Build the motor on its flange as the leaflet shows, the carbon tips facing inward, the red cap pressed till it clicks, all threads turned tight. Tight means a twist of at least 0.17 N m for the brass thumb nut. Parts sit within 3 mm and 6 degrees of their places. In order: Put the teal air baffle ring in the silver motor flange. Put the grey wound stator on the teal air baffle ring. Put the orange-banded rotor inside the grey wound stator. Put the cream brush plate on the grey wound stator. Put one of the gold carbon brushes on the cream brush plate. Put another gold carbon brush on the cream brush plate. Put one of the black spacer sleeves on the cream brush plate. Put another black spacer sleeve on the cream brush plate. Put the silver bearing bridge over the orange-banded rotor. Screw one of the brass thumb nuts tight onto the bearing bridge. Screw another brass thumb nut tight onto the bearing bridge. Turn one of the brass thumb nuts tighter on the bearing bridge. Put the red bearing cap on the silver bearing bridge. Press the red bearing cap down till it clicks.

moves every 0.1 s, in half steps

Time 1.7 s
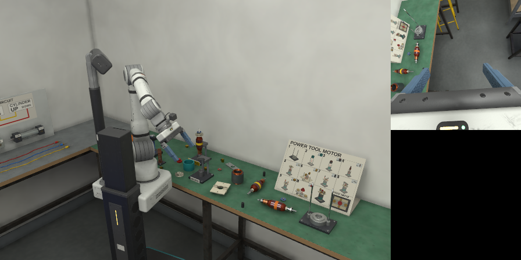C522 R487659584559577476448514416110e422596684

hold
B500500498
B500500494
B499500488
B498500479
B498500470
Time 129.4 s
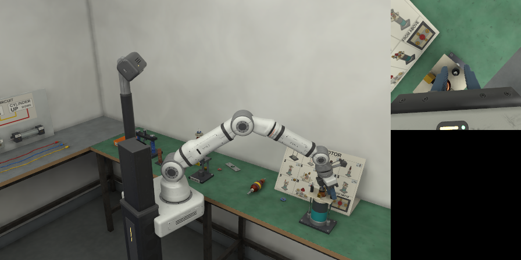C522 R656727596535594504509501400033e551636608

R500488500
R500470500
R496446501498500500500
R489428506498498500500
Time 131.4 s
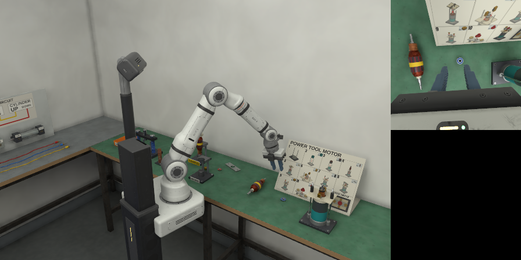C522 R606727664529595509578483440033e522611637

R442538589494462501500
R442538589494462501500
R442538589494462499500
R442538589494462499500
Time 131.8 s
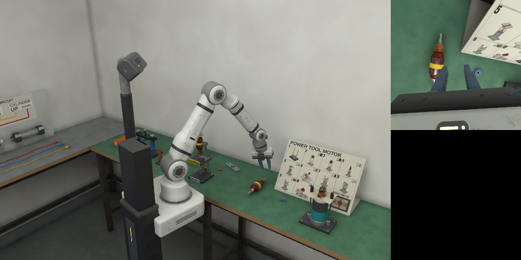C522 R594735683526596512591479465033e521612646

R442540591494462501500
R444540591496462501500
R444538591496462501500
R442538589496462501500
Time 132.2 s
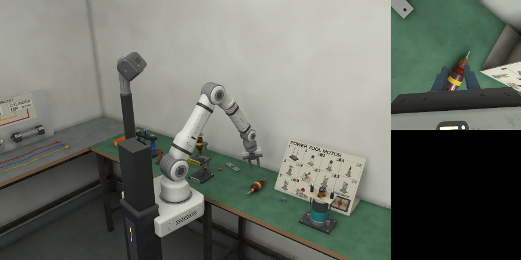C522 R583742700523596514597479488033e520616656

R444538591496462499500
R444538591496464499500
R444536591496464499500
R444534591496464501500
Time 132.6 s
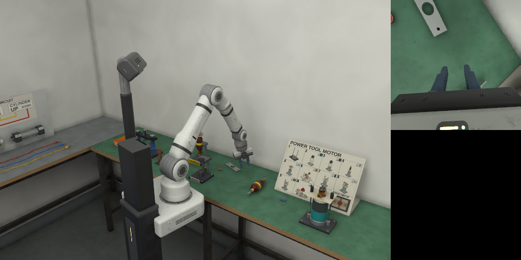C522 R572751719519597516597479515033e519621669

R446532594496464501500
R448530594496466499500
R447526596498468500500
R447520598498470502500
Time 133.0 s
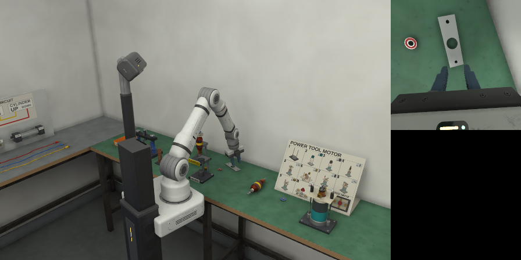C522 R560757739515597517590480539033e516628681

R459512578500478502500
R480506539
hold
R501498496500500500500
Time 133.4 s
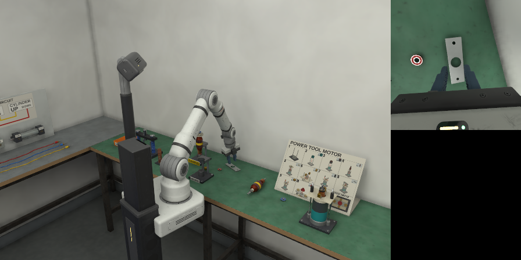C522 R555759749512598518586480548033e514632686

R500498498
hold
R502502500498500502523
R504506503493500505500
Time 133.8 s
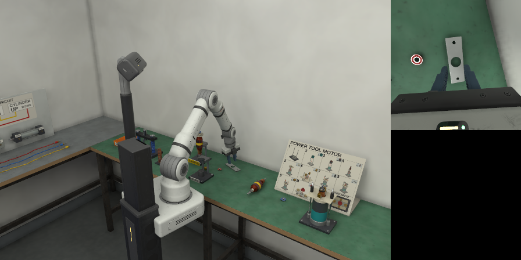C522 R555759749511598517586482548036e514632687

R505512507488500508500
R505516507488500510500
R503518505488500508500
R502520502486500508500
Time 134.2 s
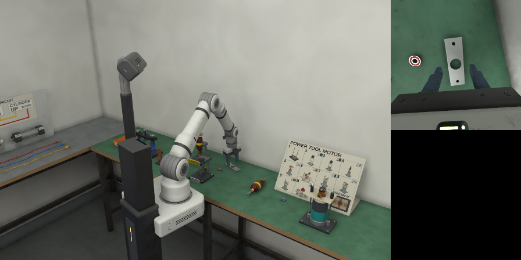C522 R556762750506599509586490550056e516638690

R502522502486500508500
R502526502488500508500
R502528502493500507500
R502528502495500503500
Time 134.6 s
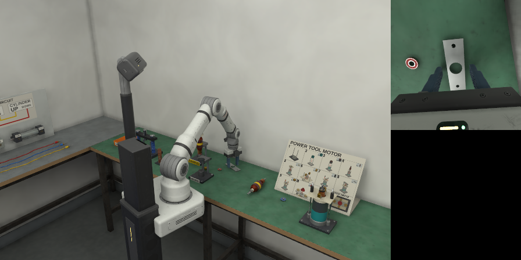C522 R556768751500600500587500550056e519645694

R500522500
hold
hold
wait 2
R500500500500500500460
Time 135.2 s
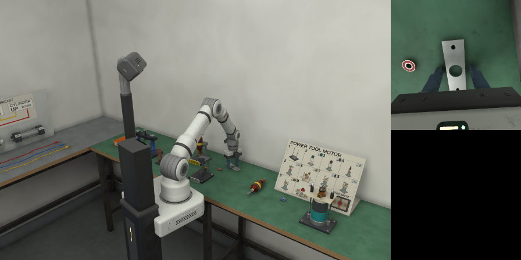C522 R556770751500600500587500550056e519647695

R500500500500500500460
R500500500500500500460
R500498500500500500460
R500498500500500500462
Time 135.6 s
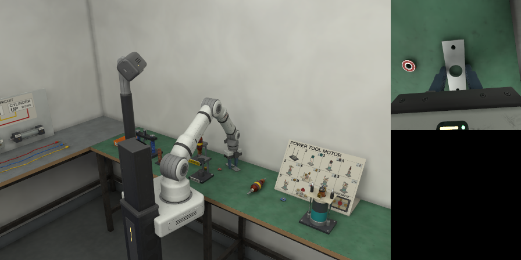C522 R556770751500600500587500550037e519647695

hold
R503492493
R512478480500502500500
R524464460500504500500
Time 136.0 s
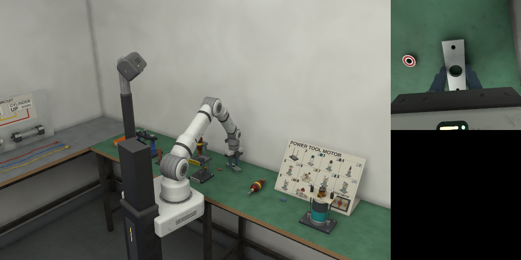C522 R557768749500600500587500550037e520645693

R536458438500506500500
R545458421
R551458416500498500500
R551456416500496500500
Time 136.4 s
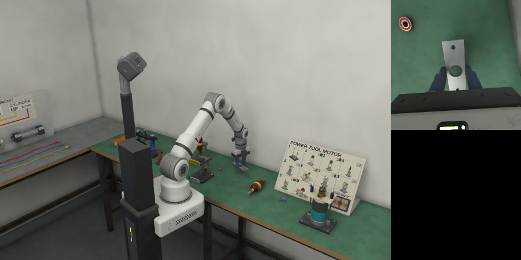C522 R568758732500600500587500549037e523636683

R551456416500496500500
R551456414498494500500
R551456414498494500500
R551456414500494500500
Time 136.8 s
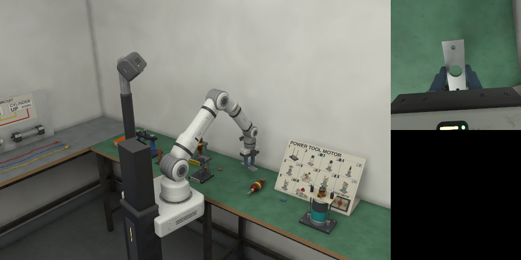C522 R577751716500600500586500551037e526628671

R553456414500492500500
R551456414498492500500
R551458416498492500500
R551458416500492500500
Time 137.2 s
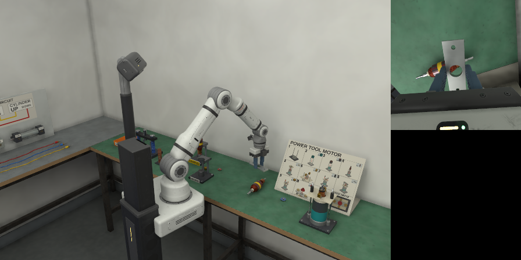C522 R588742698500600500583500556037e529623659

R553458414500492500500
R553458414498492500500
R551458416498492500500
R551458416500490500500
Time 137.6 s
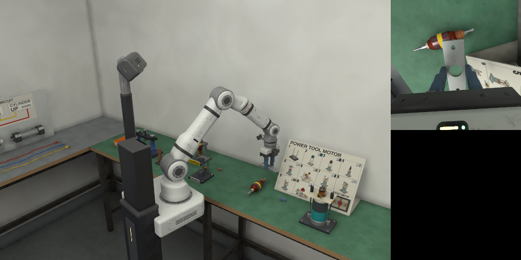C522 R599733681500600500579500561037e530620649

R553458414500490500500
R553460412498490500500
R553462414498492500500
R551462414500492500500
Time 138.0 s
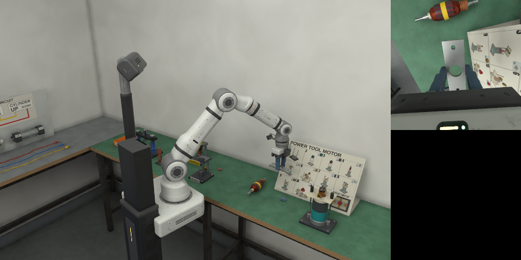C522 R611723660500600500574500567037e533619640

R551462412500490500500
R553462412500490500500
R553464414498490500500
R553466412498492500500
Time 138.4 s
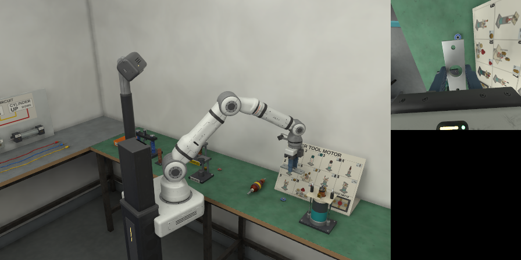C522 R621717644499600500570500572037e537621632

R553466412500492500500
R554468410500492500500
R554470410500492500500
R554476410498492500500
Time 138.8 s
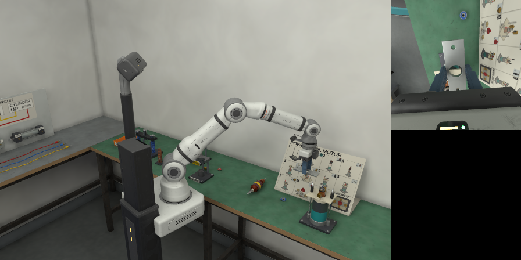C522 R634709624499600501565500576037e543626623

R556480411498494500500
R553492414
R548508419
R536524440500502498500
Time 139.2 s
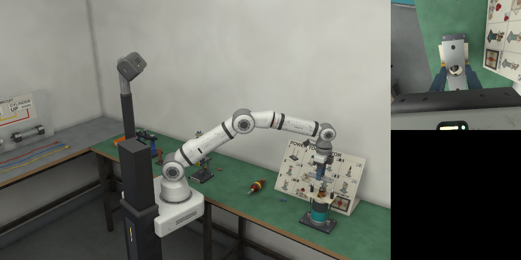C522 R643708608499600500563501577037e552637615

R518536469
R506532491
hold
hold
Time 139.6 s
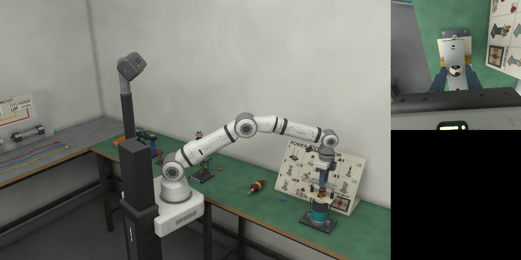C522 R646714604500600500564500577037e555641613

hold
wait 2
R500500500
R500502500500502500500
R500506500
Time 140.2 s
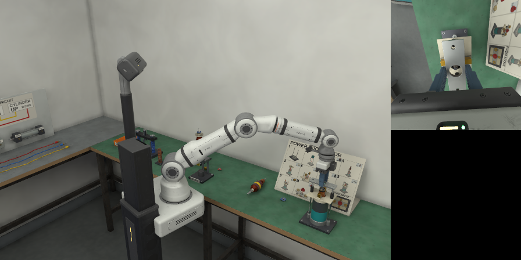C522 R646714604500600500565500576037e555641613

R500508500
R498510500
R498510500
R500510500
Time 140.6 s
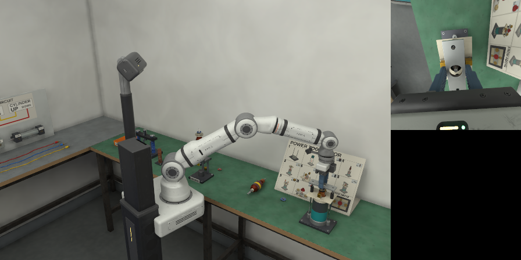C522 R646717604500600500565500576037e555641613

R500508500
R500508500
R498508500
R500510500
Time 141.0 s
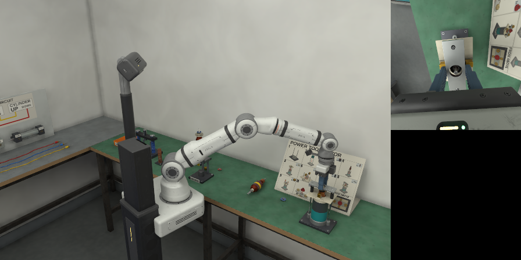C522 R646718604500600500565500576037e555642613

R500510500
R500510500
R500510500
R500510500
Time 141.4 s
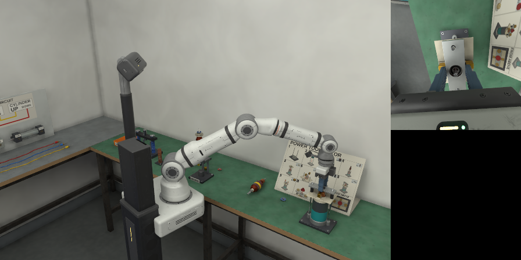C522 R646721604500600500565500576037e556643613

R498510500
R498510500
R498510500
R500514500
R500516500
hold
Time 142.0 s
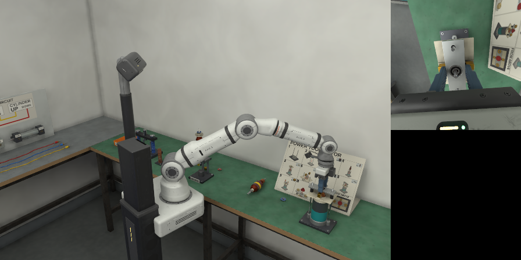C522 R646722604500600500565500576037e556643613

hold
R502500500
hold
hold
hold
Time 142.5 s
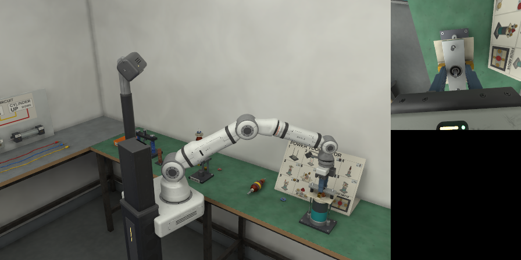C522 R646722604500600500565500576037e556643613

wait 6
R500500500500500500517
hold
hold
hold
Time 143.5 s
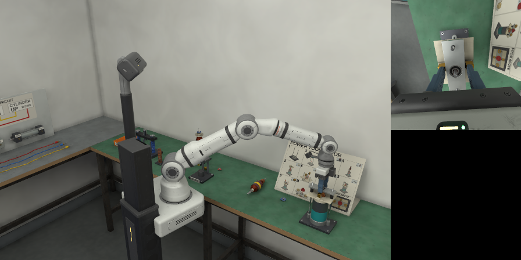C522 R646722604500600500565500576049e556643613

hold
hold
R498496502
R493488505
R485482513500498500500
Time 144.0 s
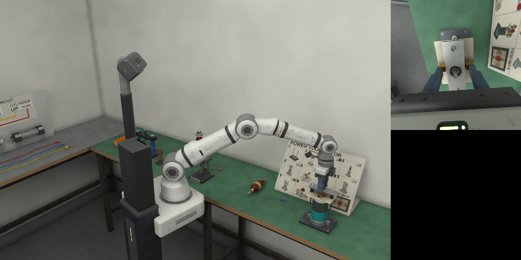C522 R645721604500600500565500576054e555642613

R470476531500494500500
R454478550500490500500
R441478564500488500500
R434484571500484500500
